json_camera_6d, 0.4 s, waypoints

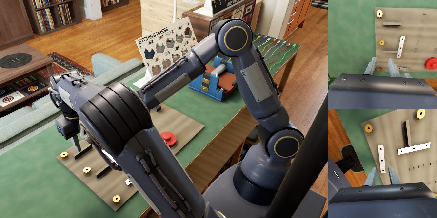R -80 164 853, -1 77 64, -62 -50 60, 34. L -250 109 802, -1 77 64, 69 -45 56, 34. Base. Camera 773, 1 -77 -64
{"right": {"position": [-0.080, 0.164, 0.853], "rotation": [-0.781, 0.394, -0.485, -0.625, -0.502, 0.598], "gripper": 0.034}, "left": {"position": [-0.250, 0.109, 0.802], "rotation": [-0.719, -0.448, 0.531, 0.695, -0.452, 0.560], "gripper": 0.034}, "base": [0.000, 0.000, 0.000]}

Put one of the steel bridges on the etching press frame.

{"right": {"position": [-0.082, 0.201, 0.880], "rotation": [-0.781, 0.392, -0.487, -0.625, -0.504, 0.597], "gripper": 0.034}, "left": {"position": [-0.250, 0.109, 0.802], "rotation": [-0.719, -0.448, 0.531, 0.695, -0.452, 0.559], "gripper": 0.034}, "base": [0.000, 0.000, 0.000]}
